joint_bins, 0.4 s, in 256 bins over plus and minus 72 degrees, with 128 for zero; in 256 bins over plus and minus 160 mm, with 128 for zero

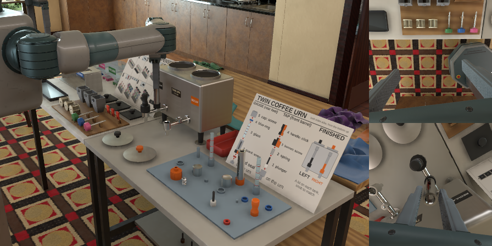R joints 89 6 -93 64 -89 86 104, 711 17 224, 0 1 -100, 73 69 0, 35. L joints 125 80 -99 119 -72 110 -138, 420 473 431, 0 0 -100, 0 -100 0, 128. Torso joints 758. Base. Camera -402 -1267 790, 65 64 -41, 71 -71 1

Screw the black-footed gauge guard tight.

128 128 128 128 128 128 41 70 128 128 128 128 128 128 128 255 128 128 128 128
